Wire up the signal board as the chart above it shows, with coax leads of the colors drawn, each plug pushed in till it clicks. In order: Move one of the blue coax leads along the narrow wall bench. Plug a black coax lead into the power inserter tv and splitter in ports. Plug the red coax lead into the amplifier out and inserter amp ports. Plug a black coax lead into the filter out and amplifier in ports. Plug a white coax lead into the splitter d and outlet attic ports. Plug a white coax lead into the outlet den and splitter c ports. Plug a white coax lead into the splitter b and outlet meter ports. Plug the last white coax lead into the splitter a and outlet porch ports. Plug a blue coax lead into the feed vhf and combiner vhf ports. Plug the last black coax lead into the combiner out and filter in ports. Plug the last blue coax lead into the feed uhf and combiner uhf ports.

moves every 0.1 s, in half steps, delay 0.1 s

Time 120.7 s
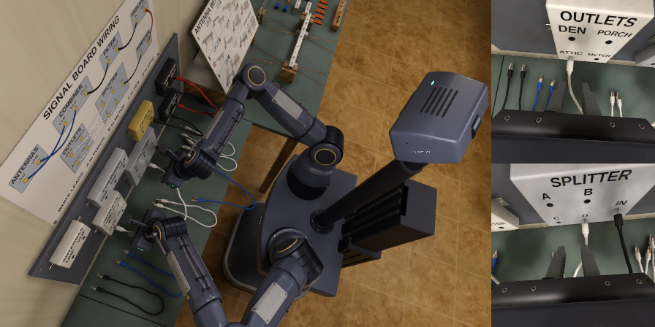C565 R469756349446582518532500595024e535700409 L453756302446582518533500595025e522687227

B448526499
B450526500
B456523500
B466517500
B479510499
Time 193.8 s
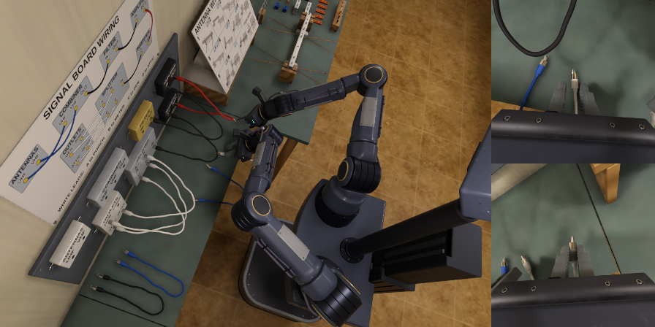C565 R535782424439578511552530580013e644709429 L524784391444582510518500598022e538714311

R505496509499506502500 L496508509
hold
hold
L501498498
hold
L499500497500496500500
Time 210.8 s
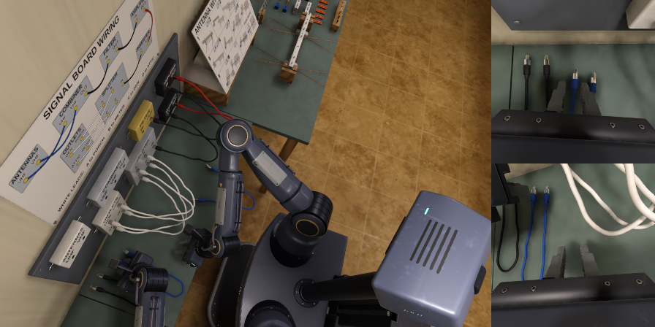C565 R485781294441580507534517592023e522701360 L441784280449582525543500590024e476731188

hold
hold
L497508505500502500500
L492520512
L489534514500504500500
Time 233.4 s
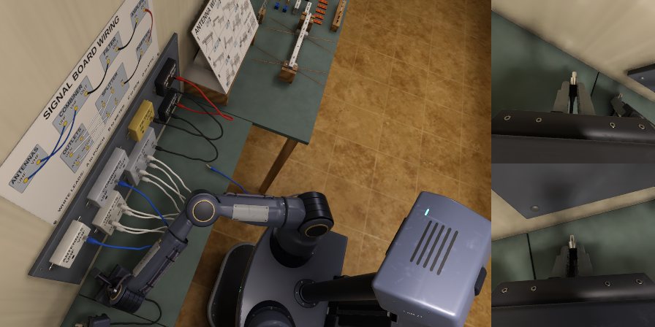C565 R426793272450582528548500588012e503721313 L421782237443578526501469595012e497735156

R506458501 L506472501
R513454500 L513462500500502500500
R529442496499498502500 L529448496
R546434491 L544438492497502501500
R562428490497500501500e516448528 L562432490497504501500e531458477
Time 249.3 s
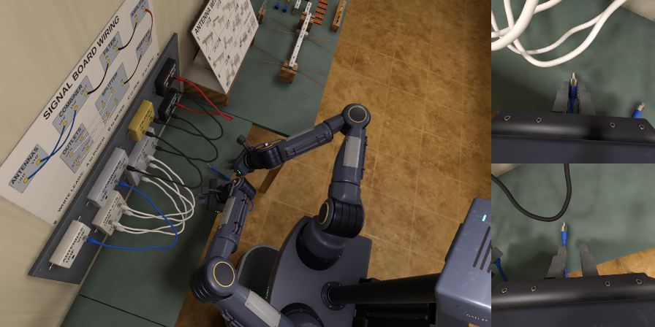C565 R523783373446581521553514584021e626719393 L499785339443581513506489599013e511707264

R478512476516516490500 L508498479525504499500e472498453
R480512482513516491500 L508500484521502497500
R485514486510512494500 L505498489516502499500
R490514493506506496500 L503498493510502498500
R495508496504502497500 L503498495
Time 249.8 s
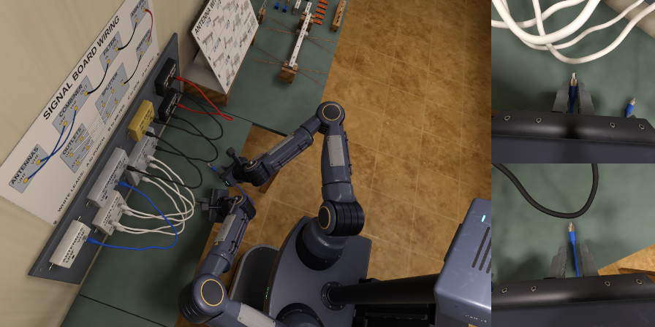C565 R518787369455582536564501577021e604722395 L501785335445578530508470595013e505705253

L502498496502500501500
hold
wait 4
L500498500
hold
hold
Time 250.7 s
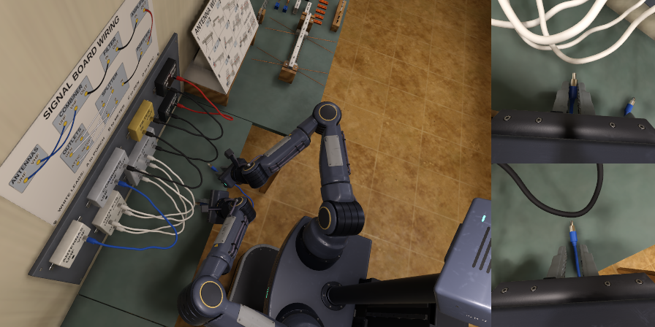C565 R518788369456582536564500577021e603723395 L501785335445578530508469595013e505705252

hold
R494500504500498500500
R486504511500496500500
R478506518500494500500
R473510523502492501500e501512503
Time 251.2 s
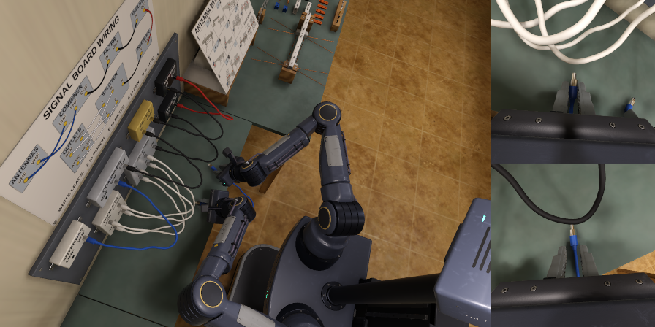C565 R515788371455582535562500578021e603723395 L501785335445578530508469595013e505705252

R477516520502494501500e497520501
R484522515500496500500
R491518505 L502500496
R495510502
hold
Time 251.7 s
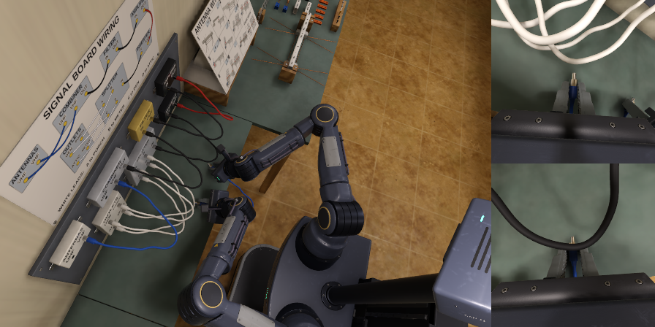C565 R510793375454582534559500581021e602727396 L501785335445578530508469595013e505706252

hold
hold
R502498496500500500479
hold
hold
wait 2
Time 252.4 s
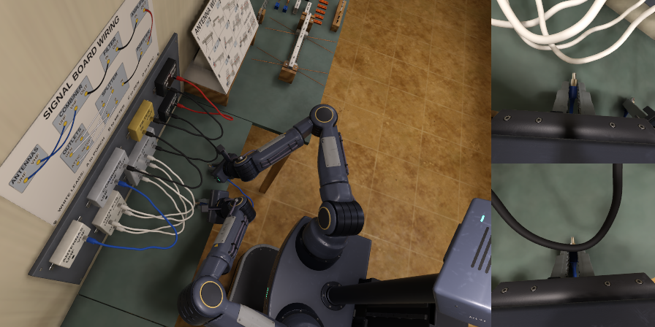C565 R510794375454582534559500581013e602727396 L501786335445578530508469595013e505706252

hold
R511488496 L509498495
R521478493 L518498491
R528470489 L528494487
R528464483502498501500 L533486483497502501500
R531450473502496501500e521466497 L535470473
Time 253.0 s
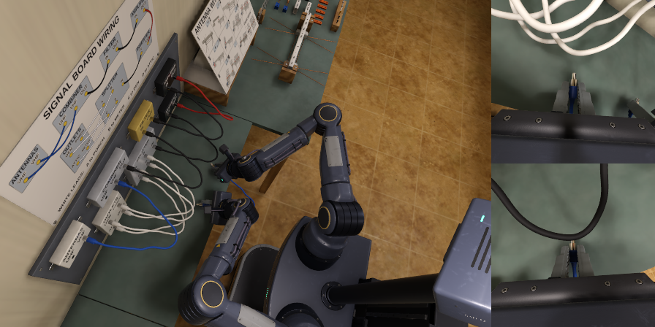C565 R514789373454582534559500581012e606722395 L505785333445578530508469595013e506704253

R533436463e521458497 L536454462496504500500
R532422453500494500500e519448493 L532436451493504501500
R526414446500494500500 L526422446493504501500
R516412443500494500500 L514416443493504501500e508440442
R509406440502492501500 L504408440492506503500e510440429
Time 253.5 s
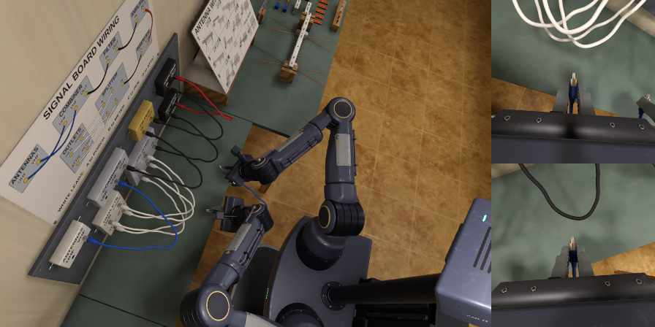C565 R522773364452581532555500583012e609711394 L512772324445579529512473596013e507693246

R500408440502492501500 L494410439492506503500e514442425
R490408438499492502500 L487408440492506503500e518442416
R479410437499494502500 L476410440492504503500e520450412
R471414440500494500500 L467412440492504503500e524458409
R464416441502492501500 L458416440492504503500e526464408
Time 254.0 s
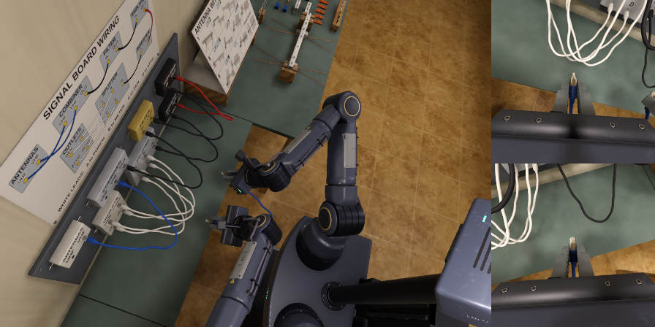C565 R521749349449581529550500587012e604696388 L510748309445579526518480596013e511678225

R455422441502492501500 L450420443492506503500e529470412
R448428442501492503500 L442428445492506503500e527478420
R440432445499492502500 L435434446494504504500e524486427
R432440447499492502500 L428442447494504504500
R425446448502492501500 L420448450494506504500
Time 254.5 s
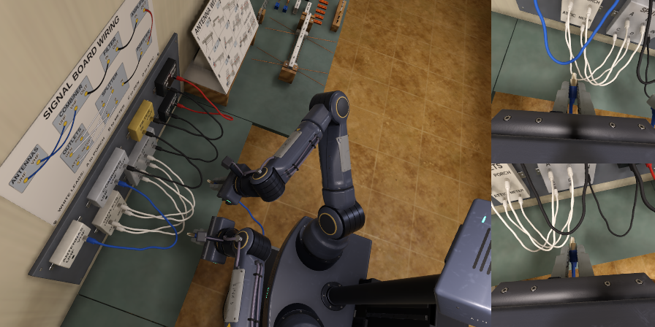C565 R508729333447580526544500590012e588685379 L496728294445580524523487596013e519671203

R420454450502494501500e419494456 L414456452492506503500
R413460454501494503500e417504456 L411462455494504504500
R409470458501494503500e422510456 L406472459494504504500
R406476461501494503500e423512452 L403478462494504504500
R402484464501494503500e424518450 L399486465495504502500
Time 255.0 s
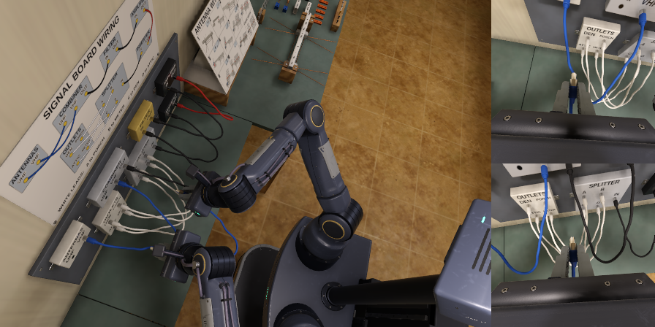C565 R486718321445580523539500592012e567683367 L473718282444580522528493596013e521672192

R401492470501494503500e431522449 L399494469496504503500
R404500478499494502500e438526450 L402502477496504505500
R406506483e442528450 L406506483
R418510491500496504500e451528459 L418510491496502503500
R433512497 L433512497496502503500
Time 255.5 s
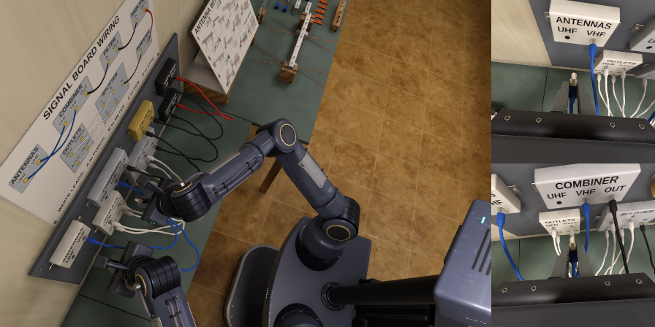C565 R457717313444580520534500594012e546690351 L444717274443580520531498595013e512682194

R455510505501498503500 L457510502
R472506507 L473506505
R488502506
hold
hold
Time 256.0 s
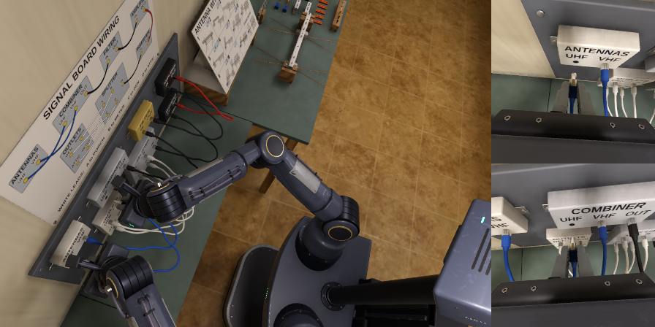C565 R448719313442579520533500594012e543692347 L434720274443580519532500595013e509684197

hold
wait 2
R504498502 L504498502
R505498504
L504498502
hold
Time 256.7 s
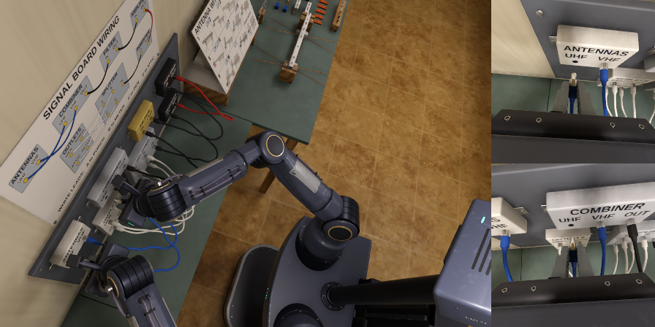C565 R448719314442579520533500595012e543692347 L435720274443580519532500595013e509684197

hold
hold
R502498501 L499498502
R496498503 L496498503499502497500
R492500503498498499500 L495498502496502494500
R492500503 L494496504497502492500
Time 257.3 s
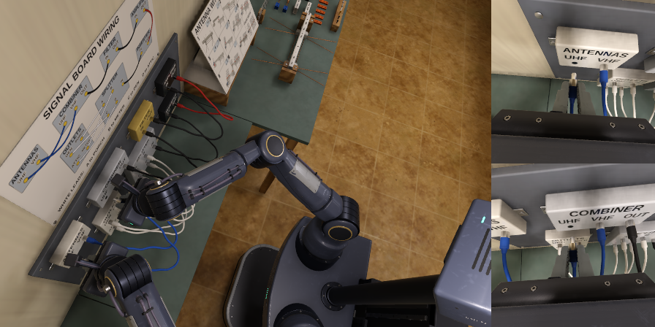C565 R447719314442579520533500595012e543693347 L434720275444581519533500595013e508685197

R492498503 L494498504498500495500
R492498503 L494498504499500497500
R492498503 L494498504
R491498505 L492498503
R491498505 L491498505
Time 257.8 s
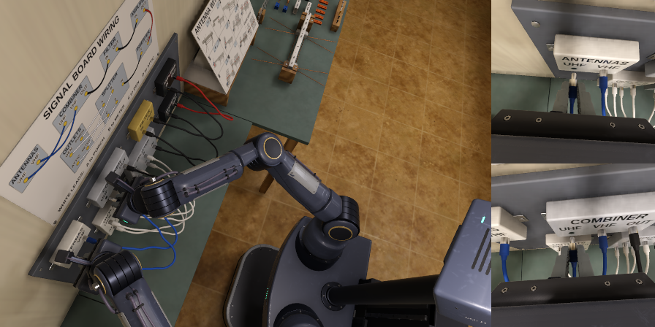C565 R444719315443580519532500595012e541693345 L431720276447583518533500594013e506686202

R491498505 L491498505
R491498505 L491498505
R491498505 L492498503e489514513
R490496506 L491496505
R488496506 L488496506
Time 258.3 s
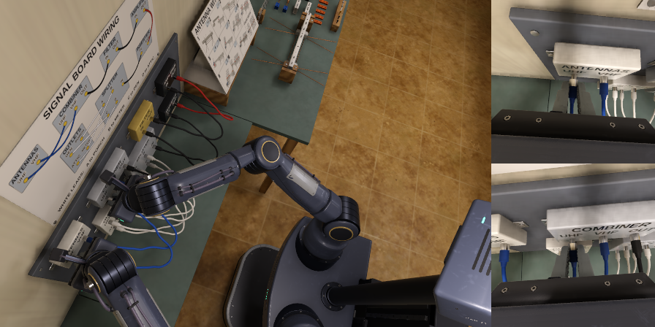C565 R442720316443580519532500595012e540694343 L429720277448583518533500594013e505688204

R488496507 L486498506
R486496506 L486498506
R485496508 L486498506
R485496508 L486498506
R494496504501500503500 L494498504501500503500
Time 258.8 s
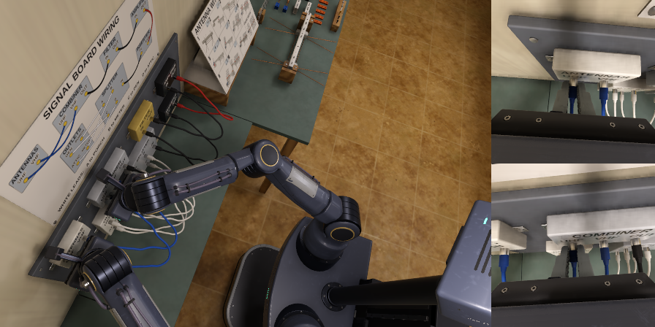C565 R440719316444581519532500595012e539695341 L427720277448584518533500594013e504689207

R499496502501500503500 L499496502500500500500
R504496502500500500500 L504496500
R506496501 L507496499500500500500
R509496500500500500500 L509496500
hold
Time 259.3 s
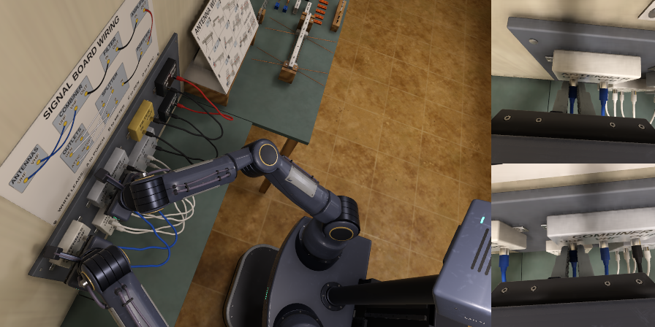C565 R440719316445581518532500595012e539694342 L427720277449584518533500595013e504689206

hold
R504496500
hold
hold
hold
R504498500
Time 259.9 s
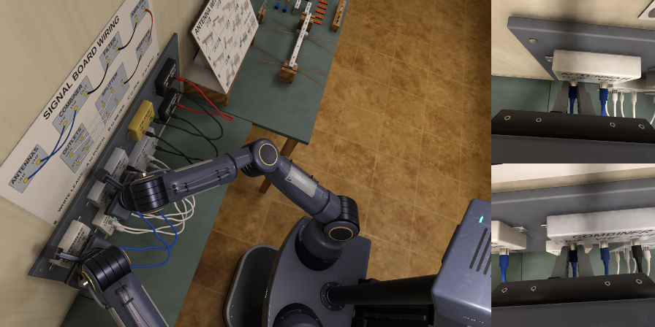C565 R440719316445581518532500595012e539694341 L427720277449584518532500595013e504688206

hold
hold
hold
R504498500500500500511 L509496500499502497511
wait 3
R504498502 L504496497
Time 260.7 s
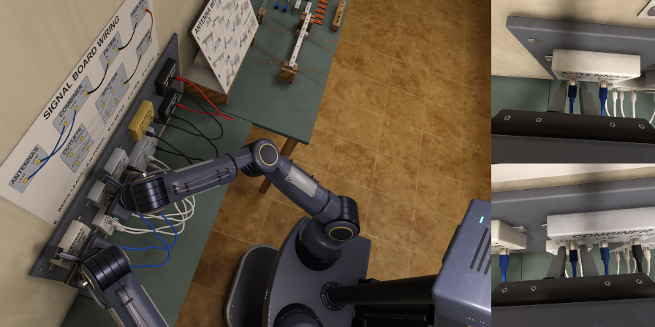C565 R440719316445581518532500595023e539694341 L428719277449584518533500594024e504688206

R510488498 L508490497
R520476494 L516478494
R531468491 L527468491
R537468491 L535466488
R554466490 L548466479501498503500
